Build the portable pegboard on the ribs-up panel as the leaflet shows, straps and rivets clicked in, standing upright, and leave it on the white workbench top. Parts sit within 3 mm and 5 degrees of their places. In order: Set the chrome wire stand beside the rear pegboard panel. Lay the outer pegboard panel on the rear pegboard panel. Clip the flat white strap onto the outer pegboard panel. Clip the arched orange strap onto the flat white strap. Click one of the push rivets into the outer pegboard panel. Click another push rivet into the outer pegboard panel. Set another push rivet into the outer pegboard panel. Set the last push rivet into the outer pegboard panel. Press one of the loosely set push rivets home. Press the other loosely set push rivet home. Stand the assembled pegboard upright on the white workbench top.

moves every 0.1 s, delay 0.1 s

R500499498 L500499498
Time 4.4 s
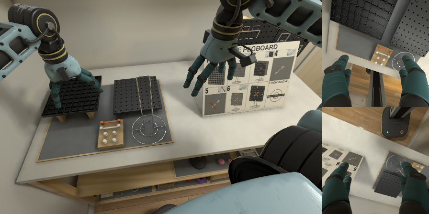C552 R538578335500600500413500451112t519434631i519566631m481566631r481434631e606546306 L436596339500600500587500549112t519566631i519434631m481434631r481566631e415552265 E470551

R500501498 L503496494
R500504497 L508491488
R500509497 L517482478
R501515496 L527473467
R502519495 L534465459e485484488
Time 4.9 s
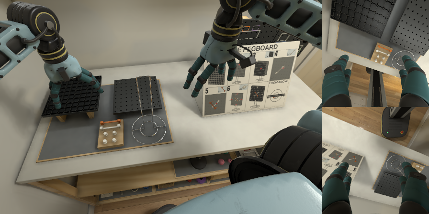C552 R539580334500600500413500451112t519434631i519566631m481566631r481434631e606546305 L438594336500600500587500549112t519566631i519434631m481434631r481566631e413551264 E470551

R502521494 L539461453e488471488
R502522494 L541459451e491465487
R502522494 L542458450e495461487
R502523494 L541459450e499462488
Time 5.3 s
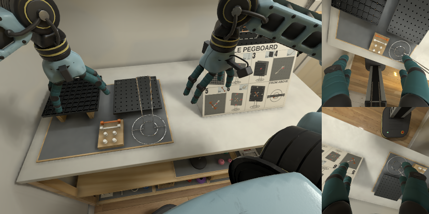C552 R539586334500600500413500451112t519434631i519566631m481566631r481434631e607550305 L448583324499600501587500549112t519566631i519434631m481434631r481566631e408544260 E470551

R502522495 L540460451e502464489
R502519495 L535465457e505465490
R501515496 L528472465e506471492
R501509497 L519481476
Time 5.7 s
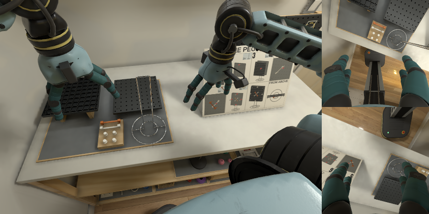C552 R540593332500600500413500451112t519434631i519566631m481566631r481434631e608554303 L461571310499600501587500549112t519566631i519434631m481434631r481566631e408533257 E470551

R500505497
hold
hold
hold
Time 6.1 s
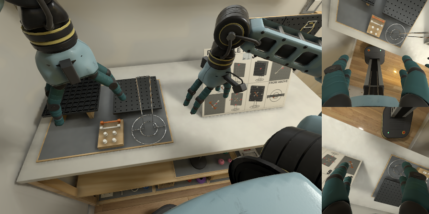C552 R540595332500600500413500451112t519434631i519566631m481566631r481434631e609556303 L465566305500600500587500549112t519566631i519434631m481434631r481566631e409528255 E470551

L500499498
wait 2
R499498498 L500498497
R499498497
hold
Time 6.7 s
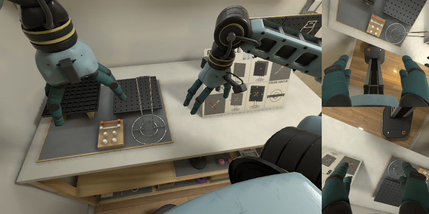C552 R540595332500600500413500451112t519434631i519566631m481566631r481434631e609556302 L465566304500600500587500549112t519566631i519434631m481434631r481566631e409528255 E470551

L500499497
hold
hold
L499500498
hold
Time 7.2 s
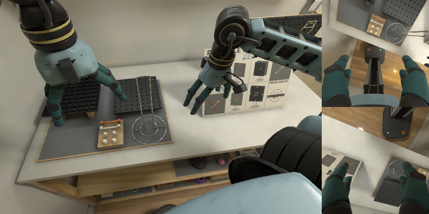C552 R540595332500600500413500451112t519434631i519566631m481566631r481434631e609556302 L466566304500600500587500549112t519566631i519434631m481434631r481566631e409528255 E470551

B499497499
B497490497
B494483494
B491476491
B489469489
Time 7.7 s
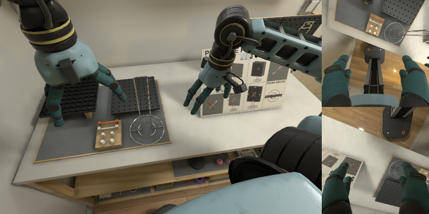C552 R540595332500600500413500451112t519434631i519566631m481566631r481434631e611556303 L466566304500600500587500549112t519566631i519434631m481434631r481566631e411528255 E470551

B487462487
B485457485
R501500500 B483452483
B481447481
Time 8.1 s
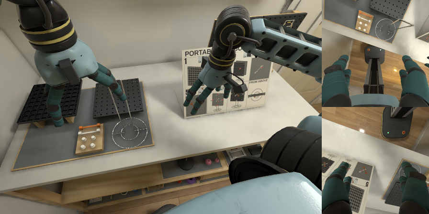C552 R540595331500600500413500451112t519434631i519566631m481566631r481434631e609556302 L466566304500600500587500549112t519566631i519434631m481434631r481566631e409528255 E470551

B480443480
B478440479
B478438478
B477436477
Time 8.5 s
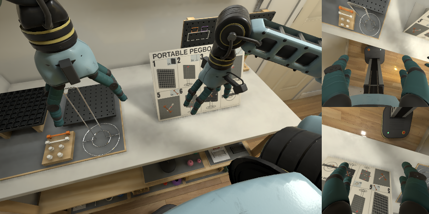C552 R540595332500600500413500451112t519434631i519566631m481566631r481434631e609556302 L466566304500600500587500549112t519566631i519434631m481434631r481566631e409528255 E470551

B477435477
B476435477
B477436477
B477437478
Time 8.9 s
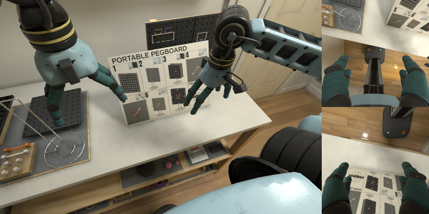C552 R540595332500600500413500451112t519434631i519566631m481566631r481434631e609556302 L465566304500600500587500549112t519566631i519434631m481434631r481566631e409528255 E470551

B478439479
B480443480
B481447481
B483452483
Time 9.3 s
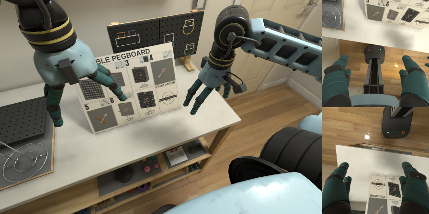C552 R540595332500600500413500451112t519434631i519566631m481566631r481434631e608556302 L465566304500600500587500549112t519566631i519434631m481434631r481566631e408528255 E470551

B485457485
B487463487
B489468489
B491475491
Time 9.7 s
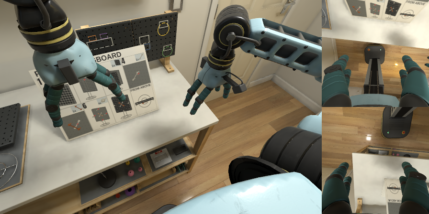C552 R539595331500600500413500451112t519434631i519566631m481566631r481434631e608555302 L465566304500600500587500549112t519566631i519434631m481434631r481566631e408528255 E470551

B494483494
B497490496
hold
hold
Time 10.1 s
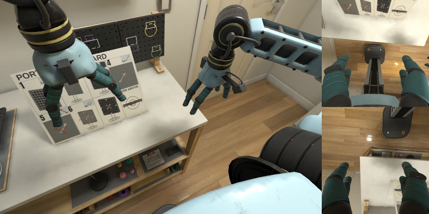C552 R539595331500600500413500451112t519434631i519566631m481566631r481434631e607555303 L465566304500600500587500549112t519566631i519434631m481434631r481566631e407528255 E470551

hold
hold
hold
hold
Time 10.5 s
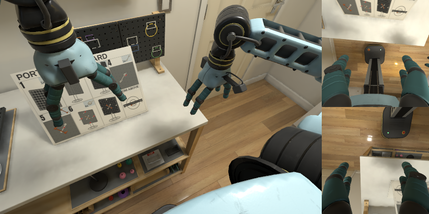C552 R540595332500600500413500451112t519434631i519566631m481566631r481434631e609556302 L465566304500600500587500549112t519566631i519434631m481434631r481566631e409528255 E470551

hold
hold
hold
E513496
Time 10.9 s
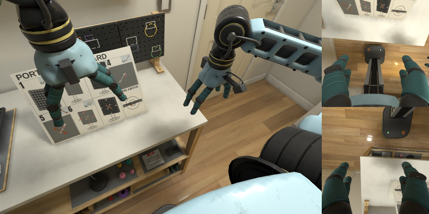C552 R540595332500600500413500451112t519434631i519566631m481566631r481434631e609556302 L465566304500600500587500549112t519566631i519434631m481434631r481566631e409528255 E470551

E540487
E575475
E608464
E630457
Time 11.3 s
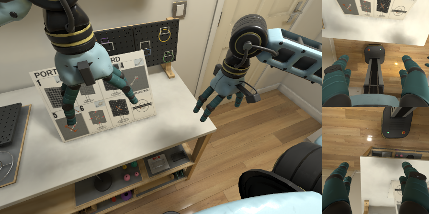C549 R552596326500600500408500462112t519434631i519566631m481566631r481434631e617556288 L475567308500600500592500538112t519566631i519434631m481434631r481566631e412529266 E477549

E637454
E627458
E601466
E565478
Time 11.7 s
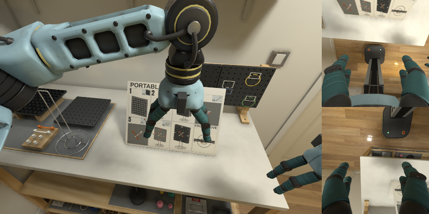C539 R593599286500600500401500515112t519434631i519566631m481566631r481434631e630560221 L518570310500600500599500485112t519566631i519434631m481434631r481566631e443532306 E508539

hold
hold
hold
hold
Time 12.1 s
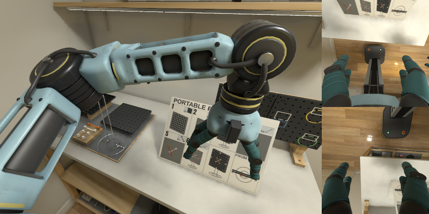C535 R604601264500600500407500536112t519434631i519566631m481566631r481434631e625561193 L535572304500600500593500464112t519566631i519434631m481434631r481566631e461534317 E521534

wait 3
L499500497499500500500
L500502493495501499500
L502504485490502497500
L503506475483504495500
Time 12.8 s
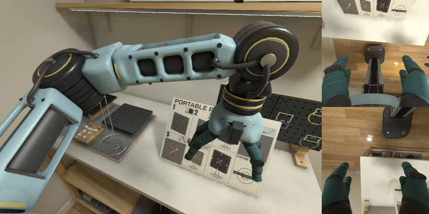C535 R604601264500600500407500536112t519434631i519566631m481566631r481434631e625561192 L535572304500600499593500463112t519566631i519434631m481434631r481566631e462534317 E521534

L505507464475504493500
L506504454467505490500
L506498446459505488500e495535511
L506488440451504486500
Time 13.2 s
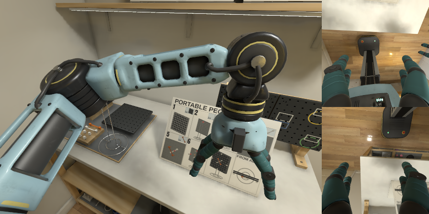C535 R604601264500600500407500536112t519434631i519566631m481566631r481434631e625561192 L537574294505597477591486461112t519566631i519434631m481434631r481566631e461540319 E521534

L504474439444502485500
L502458443437499484500e487559509
L500441455430496484500e485565505
L497427474424493485500e481571500
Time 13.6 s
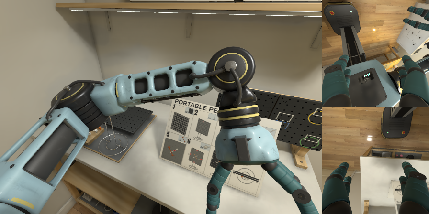C535 R604601264500600500407500536112t519434631i519566631m481566631r481434631e625562192 L540568275516571431586455474112t519566631i519434631m481434631r481566631e459554323 E521534

L494416500419489487500e478575494
L491413531415485491500e472578487
L488420564411483495500e468579479
L485437597408481501500e464578471
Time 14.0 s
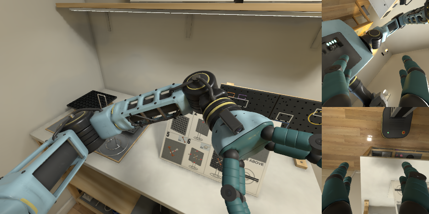C535 R604601264500600500407500536112t519434631i519566631m481566631r481434631e625562192 L539543269530499405578442525112t519566631i519434631m481434631r481566631e452574322 E521534

L482465625407481506500e460576462
L481500645406480513500e456571453
L485538652410476520500e455561449
L495566639423472530500e459545454
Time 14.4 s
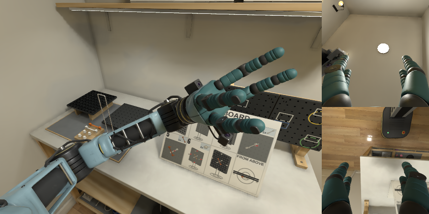C535 R604601264500600500407500536112t519434631i519566631m481566631r481434631e625562192 L536525302548427451568496573112t519566631i519434631m481434631r481566631e440596313 E521534

L503583615440470541500e465529463
L502592588454474549500e472519471
L490599569459481551500e475517471
L467606553456489548500e477521464
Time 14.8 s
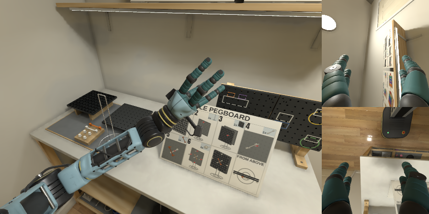C535 R604601264500600500407500536112t519434631i519566631m481566631r481434631e625562192 L536546343577440522533567567112t519566631i519434631m481434631r481566631e429606302 E521534

L442609536450495540500e478526452
L422604517447500529500e479530440
L409592501449501515500e482529430
L402578491453498503500e485526423
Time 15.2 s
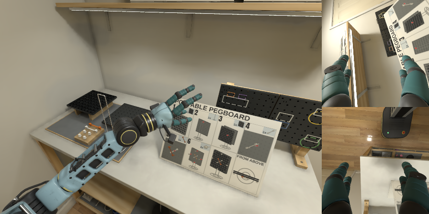C535 R604601264500600500407500536112t519434631i519566631m481566631r481434631e625562192 L524578358589496545491596528112t519566631i519434631m481434631r481566631e420613289 E521534

L397566484459494495500e487520419
L395558478463490491500e489512417
L393548473465487487500e490504418
L391537472463481480500e494497419
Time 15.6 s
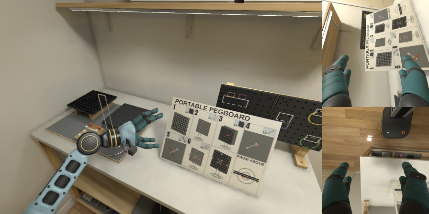C535 R604601264500600500407500536112t519434631i519566631m481566631r481434631e625562192 L494601355588517545491598481112t519566631i519434631m481434631r481566631e416620266 E521534

L388524475459474468500e500492423
L386513479456467456500e506490427
L387506481457463449500e511488434
L391502480462463448500e514487442
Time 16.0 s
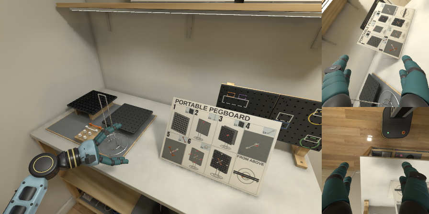C535 R604601264500600500407500536112t519434631i519566631m481566631r481434631e625561192 L461610348581514558525580445112t519566631i519434631m481434631r481566631e415619242 E521534

L399499477469466451500e515486450
L410498475476470457500e514486457
L423498475482474464500e513487465
L438498477487479471500e511489473
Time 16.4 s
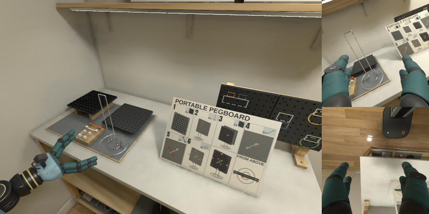C535 R604601264500600500407500536112t519434631i519566631m481566631r481434631e625561193 L430610343560504580576531442112t519566631i519434631m481434631r481566631e419615226 E521534

L454498481491484479500
L470498487495490486500
hold
hold
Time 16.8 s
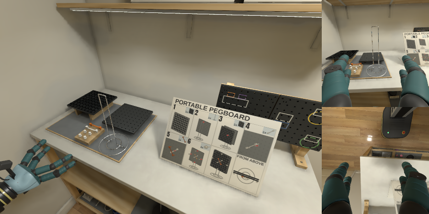C535 R604601264500600500407500536112t519434631i519566631m481566631r481434631e625561193 L413610337544501590590503456112t519566631i519434631m481434631r481566631e421612219 E521534

hold
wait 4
L500500500
L501501501
hold
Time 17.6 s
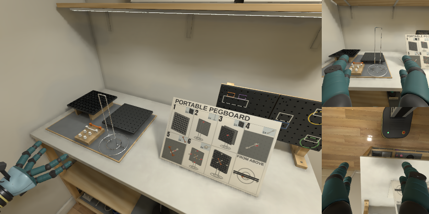C535 R604601264500600500407500536112t519434631i519566631m481566631r481434631e625561193 L412609337542500591591500458112t519566631i519434631m481434631r481566631e422611218 E521534

hold
hold
hold
L503504505t500492500i500508500m500508500r500492500
L506510511t500488500i500512500m500512500r500488500
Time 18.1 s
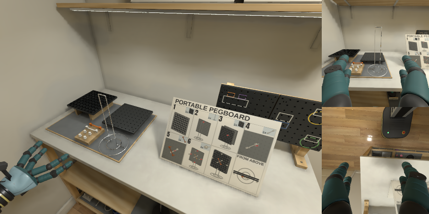C535 R604601264500600500407500536112t519434631i519566631m481566631r481434631e625561193 L412610337542500591591500458112t519566631i519434631m481434631r481566631e422612218 E521534

L512519522t500489500i500511500m500511500r500489500
L517527531t500489500i500511500m500511500r500489500
L521533538t500489500i500511500m500511500r500489500
L523537541t500489500i500511500m500511500r500489500
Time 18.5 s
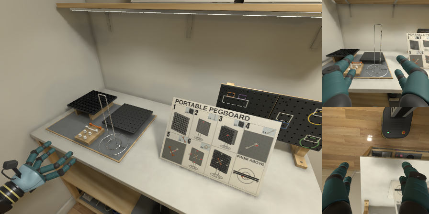C535 R604601264500600500407500536112t519434631i519566631m481566631r481434631e625561193 L415614342542500591591500458089t519552631i519447631m481447631r481553631e422614223 E521534

L524538542t500489500i500511500m500511500r500489500
L525538542t500491500i500511500m500511500r500489500
L525538542t500498500i500504500m500504500r500497500e508516538
L525538542t500494499i500509499m500509499r500491499e509515539
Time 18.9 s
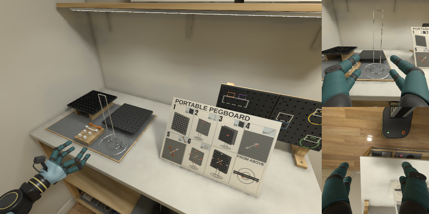C535 R604601264500600500407500536112t519434631i519566631m481566631r481434631e625561192 L422625355542499591591500458062t519538631i519460632m481460632r481540632e424621233 E521534

L525538543t500499500i500501500m500501500r500499500e511513541
L524536543t500495499i500507499m500507499r500493499
L523531542t500501500i500501500m500501500r500499500
L521525540t500501500i500499500m500499500
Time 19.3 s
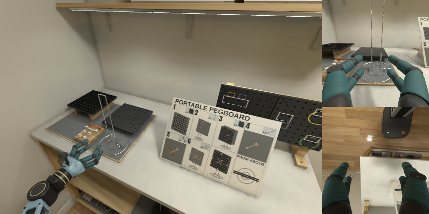C535 R604601264500600500407500536112t519434631i519566631m481566631r481434631e625561192 L430637368542499591591500458054t519535631i519465631m481465631r481535631e428625246 E521534

L518518534t500501500i500498500m500498500r500502500
L513512527r500501500
L508507518
L505504510
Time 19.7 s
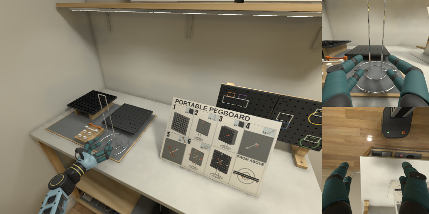C535 R604601264500600500407500536112t519434631i519566631m481566631r481434631e625561192 L435644379543499591591500457054t519535631i519465631m481465631r481535631e432627257 E521534

hold
hold
L500500500
hold
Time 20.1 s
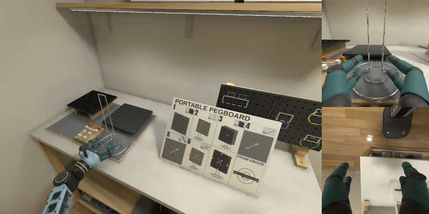C535 R604601264500600500407500536112t519434631i519566631m481566631r481434631e625561192 L437645382542500591591500458054t519535631i519465631m481465631r481535631e432627260 E521534

hold
L500499502
L502499505
L504499510
L506499514500501500500
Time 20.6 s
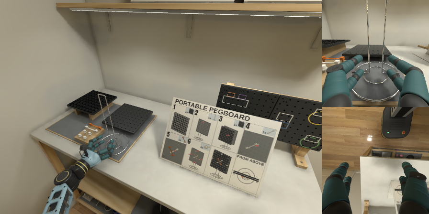C535 R604601264500600500407500536112t519434631i519566631m481566631r481434631e625561192 L437645383542500591591500458054t519535631i519465631m481465631r481535631e433627261 E521534

L508499517
L509500519
L510499519500501500500
L509499518
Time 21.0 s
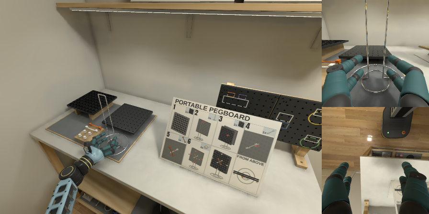C535 R604601264500600500407500536112t519434631i519566631m481566631r481434631e625561192 L440645388543500590590500457054t519535631i519465631m481465631r481535631e433627265 E521534

L507499514500501500500
L505499510
L503499506
hold
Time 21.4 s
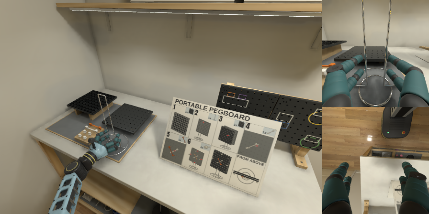C535 R604601264500600500407500536112t519434631i519566631m481566631r481434631e625561192 L442645393544500590590500456054t519535631i519465631m481465631r481535631e434626270 E521534

hold
Lt500494500i500506500m500506500r500494500
Lt500488500i500512500m500512500r500488500
Lt500488500i500512500m500512500r500488500
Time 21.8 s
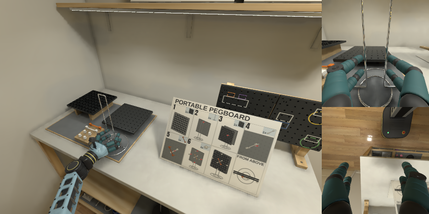C535 R604601264500600500407500536112t519434631i519566631m481566631r481434631e625561192 L442645393544500590590500456048t519532631i519467631m481467631r481532631e435626271 E521534

Lt500488500i500512500m500512500r500488500
Lt500499500i500502500m500502500r500498500
Lt500497499i500506498m500506498r500494498
Lt500497499i500507498m500507498r500494498
Lt500494499i500508498m500508498r500492498
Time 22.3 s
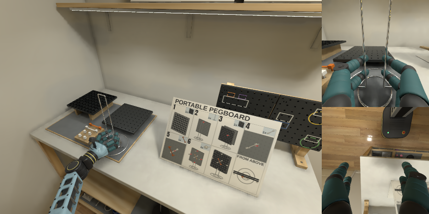C535 R604601264500600500407500536112t519434631i519566631m481566631r481434631e625561192 L442645393544500590590500456028t519522631i519478631m481478631r481521631e434626271 E521534

hold
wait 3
L499496499
L499491498
L499483497
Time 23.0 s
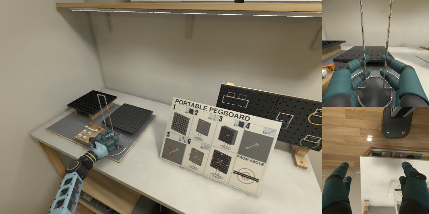C535 R604601264500600500407500536112t519434631i519566631m481566631r481434631e625561192 L442645393544500590590500456022t519519631i519481630m481480630r481519630e434626271 E521534

L499476496498500501500
L501472495495500503500e471494487
L504471494492501505500e457488486
L508474493487501507500
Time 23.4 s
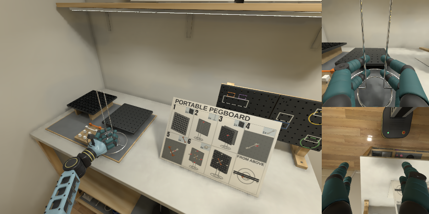C535 R604601264500600500407500536112t519434631i519566631m481566631r481434631e625561192 L442639392544502590590500456022t519519631i519481630m481481630r481519630e431625268 E521534

L513478492484501509500
L517481490481502510500e428453507
L520482489480502510500e453464511
L520483490479502510500e478480514
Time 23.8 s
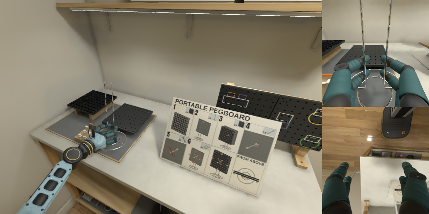C535 R604601264500600500407500536112t519434631i519566631m481566631r481434631e625561192 L445632391543520588589502455022t519519631i519481630m481481630r481519630e411616267 E521534

L518484491478501511500
L516485492478500512500
L515485492477500513500
L515487492477500513500
